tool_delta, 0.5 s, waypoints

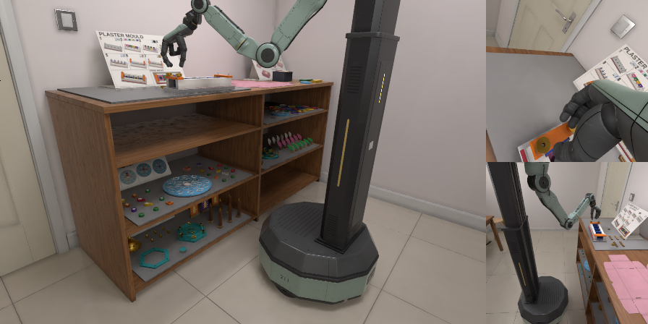R -301 27 1318, 1 100 0, -98 1 21, 36, tips 19 29 149, 31 83 150, 8 83 150, -14 48 80. Base. Camera 1045, 1 35 94, 100 -2 0

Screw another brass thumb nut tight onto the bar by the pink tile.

R467548510500500448501t500500500i500500500m500500500r500500499 B500500500
